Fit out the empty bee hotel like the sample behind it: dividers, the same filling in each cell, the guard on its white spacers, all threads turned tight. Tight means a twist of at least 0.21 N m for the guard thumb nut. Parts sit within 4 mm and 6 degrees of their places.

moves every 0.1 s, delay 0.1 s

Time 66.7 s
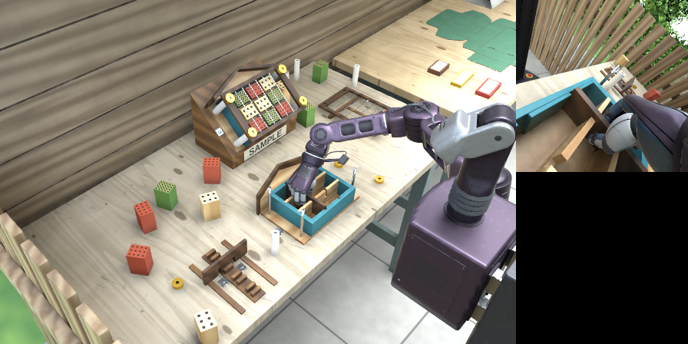C542 R531757502499600498443498418001t517527605i518542604m505540603r492534549l482532545e603692511

hold
R499495498
R500497498503501501500
R500500498505500502500
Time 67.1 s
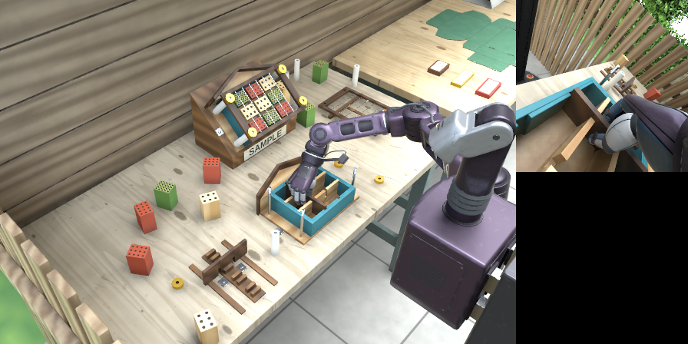C542 R531757502500600498442498418001t516527605i518542604m505541603r492534549l482532545e603692511

R500501498504500502500
R500502498
R500503499
R500504499
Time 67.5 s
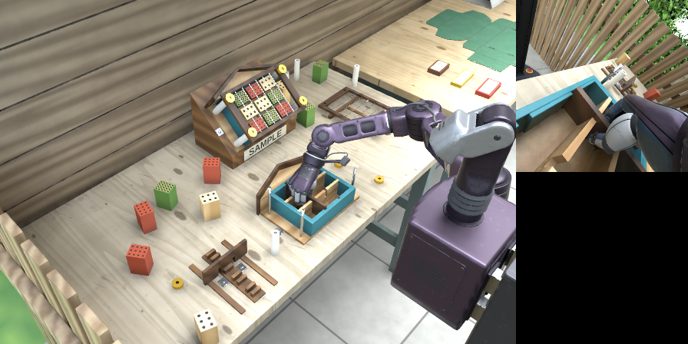C542 R531757502497600503442500418001t517527605i518542604m505541603r492534549l482532545e605692512

R500505499
R500506499
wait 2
R501502499t499520493i499492497m499494497r500500501
R501498500t500502500i500499500m500499500
